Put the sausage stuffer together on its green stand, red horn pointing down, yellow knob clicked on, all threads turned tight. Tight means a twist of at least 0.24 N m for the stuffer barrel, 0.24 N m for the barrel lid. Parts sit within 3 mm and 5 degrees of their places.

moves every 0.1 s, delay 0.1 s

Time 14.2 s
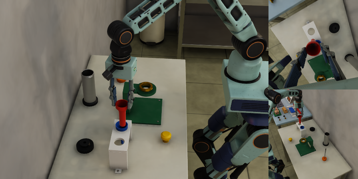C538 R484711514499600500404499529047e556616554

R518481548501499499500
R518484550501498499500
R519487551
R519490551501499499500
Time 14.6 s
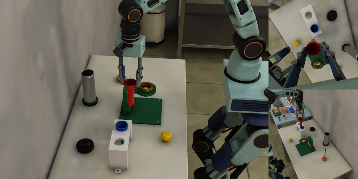C538 R492704535499600500404499526047e569607564

R519493551501499499500
R519496552
R519500553500499499500
R519504550500498500500
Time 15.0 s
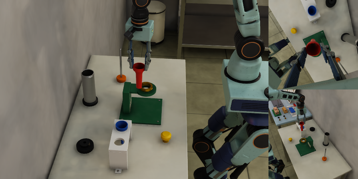C538 R501701558499600500403500525047e582602570

R517513545
R514519537501499499500
R508521523501499499500
R503518510
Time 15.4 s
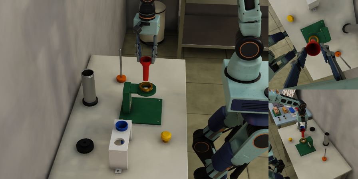C538 R507707576500600500403500523047e587600573

R501510502
hold
hold
hold
hold
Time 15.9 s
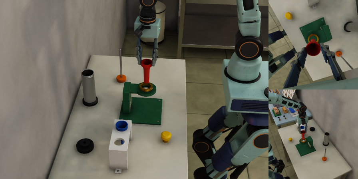C538 R508711577500600500403500523047e586601573

hold
R499500499
hold
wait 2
R501508500
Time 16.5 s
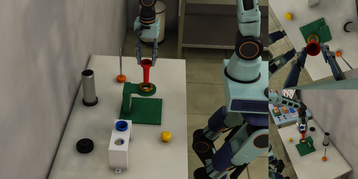C538 R508711577500600500403500523047e586601573

R501518501
R500528501
R500534500
R501537500
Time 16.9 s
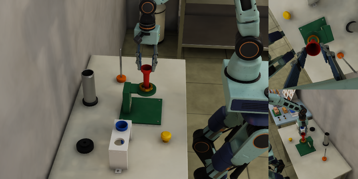C538 R508720577500600500403500523047e582602574

R501535500
R500529500
R501522500
R501516500
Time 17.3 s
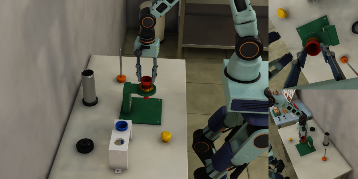C538 R508734577500600500403500523047e574605576

R500511500
R500506500
hold
hold
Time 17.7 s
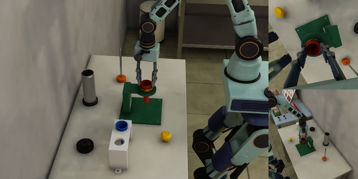C538 R508738577500600500403500523047e570606576

R501500500500500500517
hold
hold
R499499500
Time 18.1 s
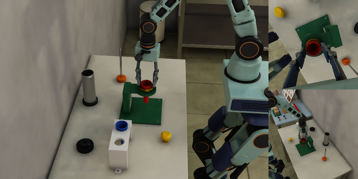C538 R508738577500600500403500523059e570606576

hold
hold
R500498500500499500520
R497486501500497500500
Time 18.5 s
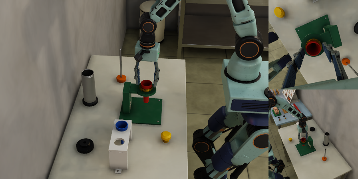C538 R508738577500600500403500522064e570606576

R491474503500495500500
R477467506500492500500
R463469509500490500500
R453475512500489499500
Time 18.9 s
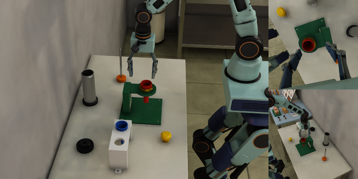C538 R501727579499600500401499513084e573605576

R449481514500489499500
R447488514500489500500
R446493514500489501500e463525507
R446498514500489501500
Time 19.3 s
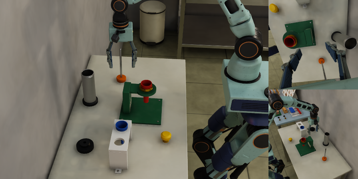C538 R479719585501600500400501496084e561612581

R445501513501489501500
R444507514501489501500
R446513513500489501500
R453520512500489501500
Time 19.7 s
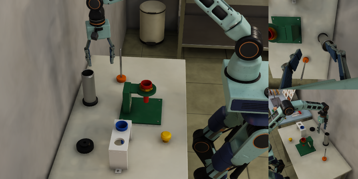C538 R456720591501600500402501480084e543628584

R461525509500489502500
R475524504500491502500
R488519501501493501500
R496510500
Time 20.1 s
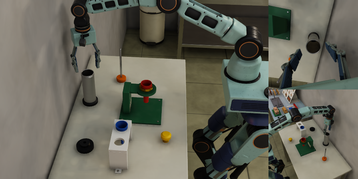C538 R442730594501600500406501466084e529649586

R499503500500499501500
hold
hold
R501512501
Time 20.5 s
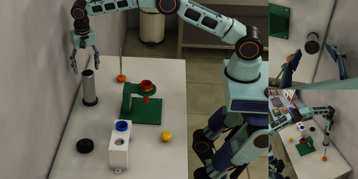C538 R441731594500600500407500464084e528651586

R503523502500500501500
R503525502
R501517501
R500510500
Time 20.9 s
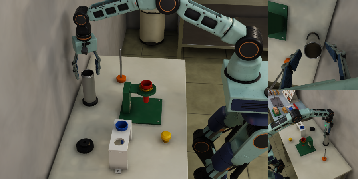C538 R442740595499600500407499464084e528651587

hold
hold
hold
R500500500500500500464
hold
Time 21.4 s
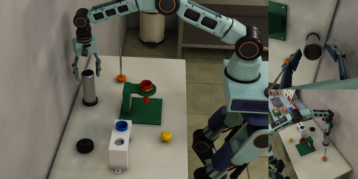C538 R442741595499600500407499464084e528652587

hold
hold
hold
hold
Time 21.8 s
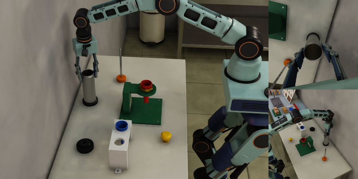C538 R442741595499600500407499464057e528652587

hold
hold
hold
hold
